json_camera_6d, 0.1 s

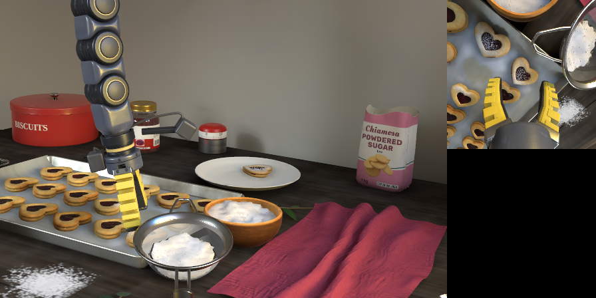R -124 87 878, 19 95 26, 3 25 -97, 59. Camera 357, 3 -97 -25
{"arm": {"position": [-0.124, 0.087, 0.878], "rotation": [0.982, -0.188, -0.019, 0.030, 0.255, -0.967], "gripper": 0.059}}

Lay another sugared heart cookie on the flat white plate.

{"arm": {"position": [-0.117, 0.100, 0.877], "rotation": [0.982, -0.180, -0.052, -0.005, 0.254, -0.967], "gripper": 0.057}}
